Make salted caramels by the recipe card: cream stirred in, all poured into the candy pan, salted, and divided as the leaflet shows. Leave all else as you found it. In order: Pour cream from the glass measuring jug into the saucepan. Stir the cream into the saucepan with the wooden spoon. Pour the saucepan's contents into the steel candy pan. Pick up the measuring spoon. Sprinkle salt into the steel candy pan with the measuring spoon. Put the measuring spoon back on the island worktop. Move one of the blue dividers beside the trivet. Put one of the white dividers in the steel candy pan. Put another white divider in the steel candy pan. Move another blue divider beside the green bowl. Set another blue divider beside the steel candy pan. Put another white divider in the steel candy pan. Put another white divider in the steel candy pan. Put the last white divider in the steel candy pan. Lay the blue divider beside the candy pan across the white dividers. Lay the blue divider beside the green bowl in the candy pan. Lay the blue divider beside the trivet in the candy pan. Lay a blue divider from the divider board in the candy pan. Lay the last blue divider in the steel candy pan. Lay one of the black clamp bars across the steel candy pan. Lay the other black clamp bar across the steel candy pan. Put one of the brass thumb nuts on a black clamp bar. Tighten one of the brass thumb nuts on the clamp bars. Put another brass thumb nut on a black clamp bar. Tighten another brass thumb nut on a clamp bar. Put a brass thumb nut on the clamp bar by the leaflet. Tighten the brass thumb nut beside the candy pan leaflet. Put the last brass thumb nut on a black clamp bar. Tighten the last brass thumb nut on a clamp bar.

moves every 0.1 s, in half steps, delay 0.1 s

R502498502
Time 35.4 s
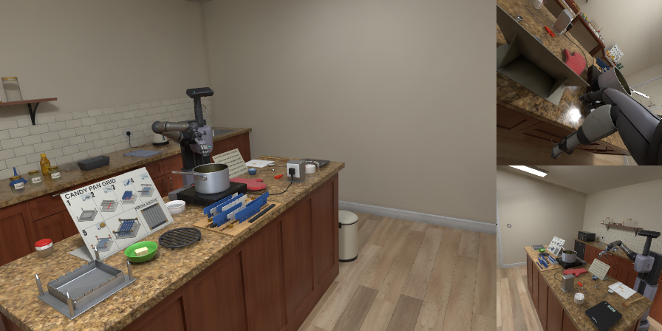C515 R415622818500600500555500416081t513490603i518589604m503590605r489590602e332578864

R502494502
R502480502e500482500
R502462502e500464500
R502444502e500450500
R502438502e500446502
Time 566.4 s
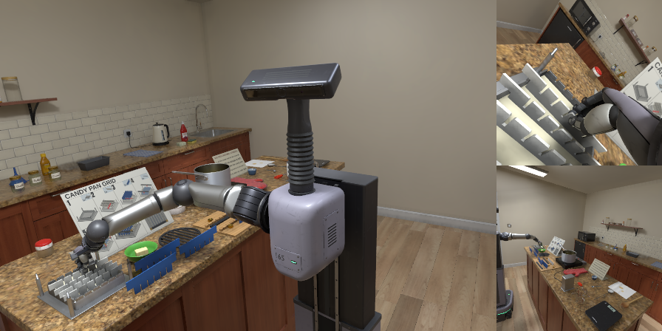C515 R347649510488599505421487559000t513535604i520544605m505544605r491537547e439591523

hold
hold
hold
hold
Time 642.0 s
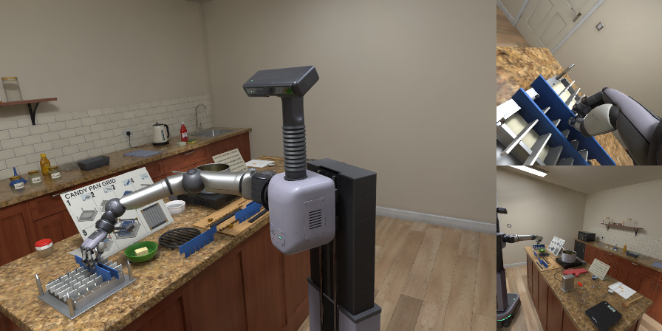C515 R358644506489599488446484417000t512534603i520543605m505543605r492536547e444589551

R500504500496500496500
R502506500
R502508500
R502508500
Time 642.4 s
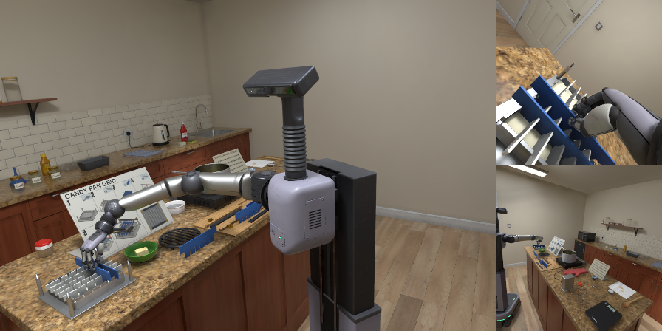C515 R358645507492599486446484418000t512534603i520543605m505543605r492536547e443591549

R502508500
R504508498
R504508498
R502506498
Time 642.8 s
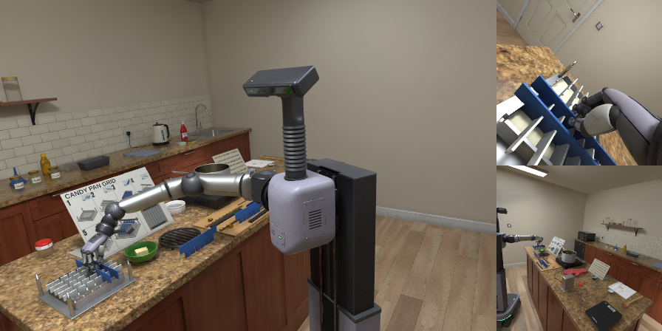C515 R358647507492599486446484418000t512534603i520543605m505543605r492536547e443592549

hold
hold
hold
hold
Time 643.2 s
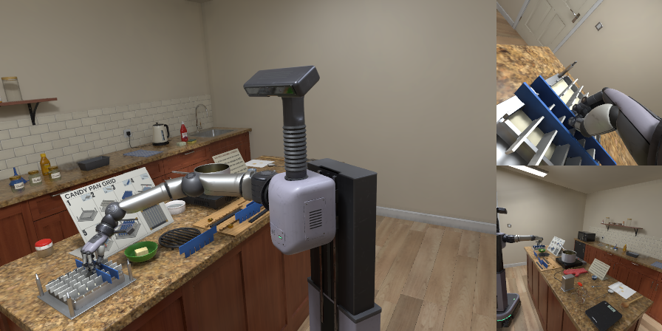C515 R358647507491599486446483418000t512534603i520543605m505543605r492536547e443592548

hold
hold
hold
hold
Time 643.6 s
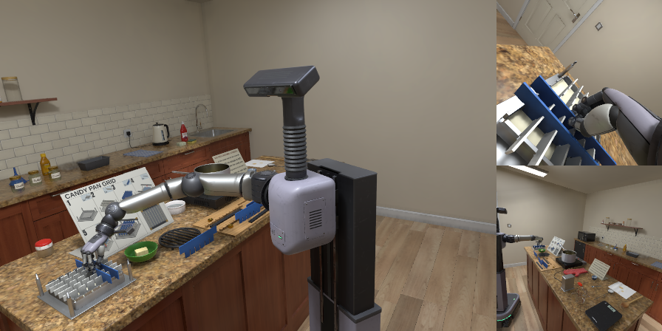C515 R358647507492599486446483418000t512534603i520543605m505543605r492536547e443592548

hold
hold
hold
hold
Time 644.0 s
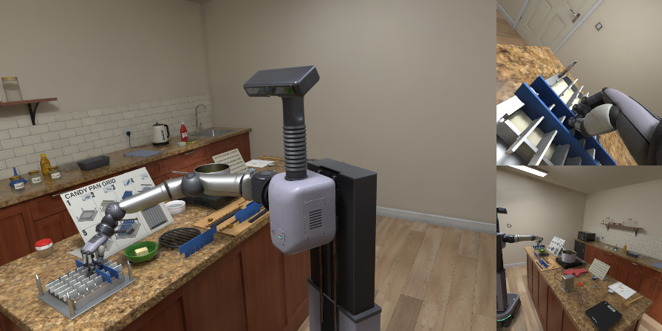C515 R358647507492599486446483418000t512534603i520543605m505543605r492536547e443592548

hold
hold
hold
hold
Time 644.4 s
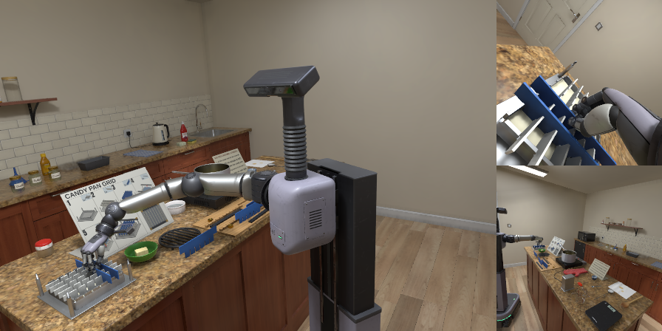C515 R358647507492599486446483418000t512534603i520543605m505543605r492536547e443592548

hold
hold
hold
hold
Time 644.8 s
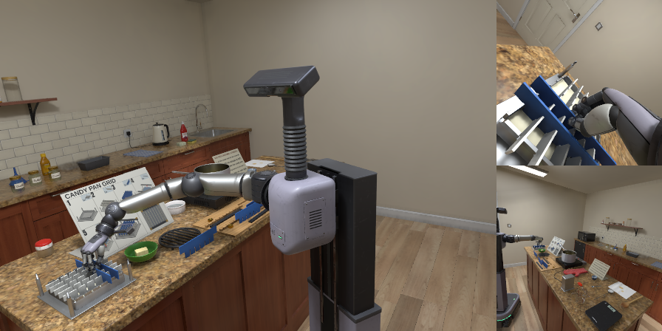C515 R358647507492599486446483418000t512534603i520543605m505543605r492536547e443592548

Ri496487493
hold
hold
hold
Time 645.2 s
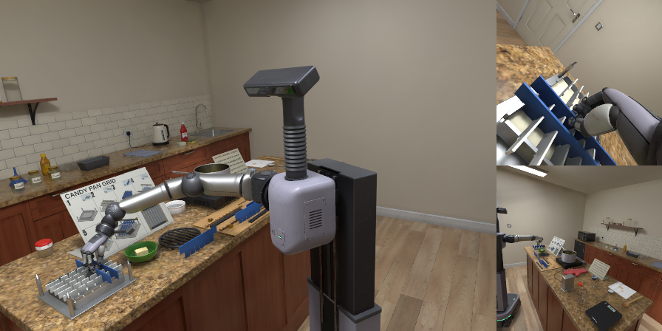C515 R358647507492599486446483418000t512534603i519543605m505543605r492536547e443592548

R502504500
hold
hold
hold
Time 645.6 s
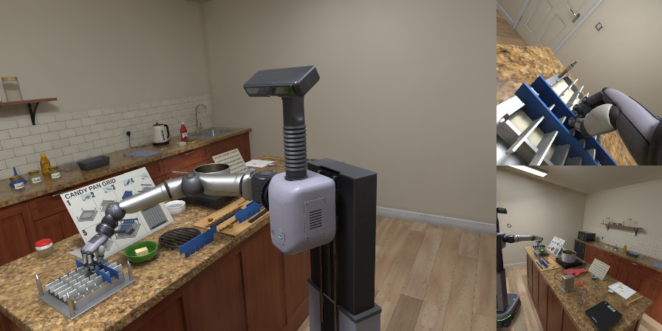C515 R358647507492599486446483418000t512534603i519543605m505543605r492536547e443592548

hold
hold
hold
hold
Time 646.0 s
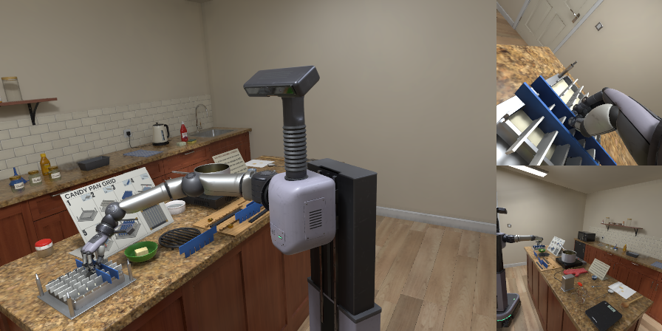C515 R358647507492599486446483418000t512534603i519543605m505543605r492536547e443592548

hold
hold
hold
hold
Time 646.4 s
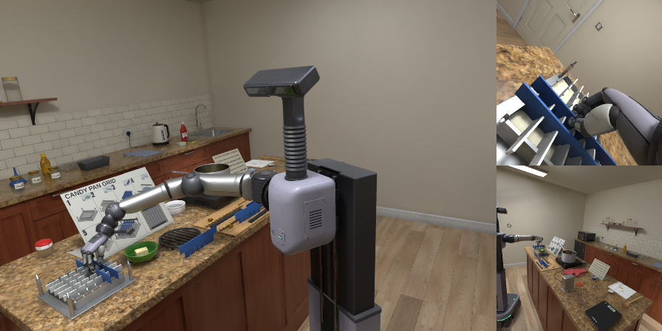C515 R358647507492599486446483418000t512534603i519543605m505543605r492536547e443592548

hold
hold
hold
hold
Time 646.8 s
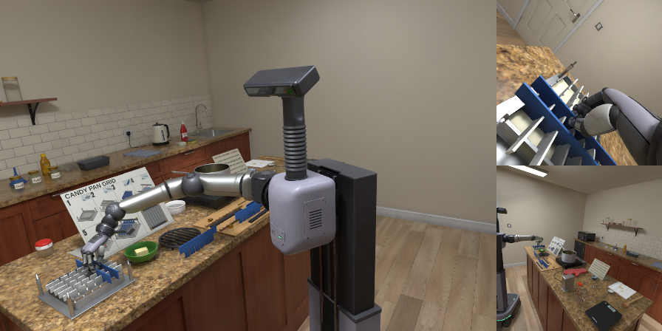C515 R358647507492599486446483418000t512534603i519543605m505543605r492536547e443592548

hold
hold
hold
hold
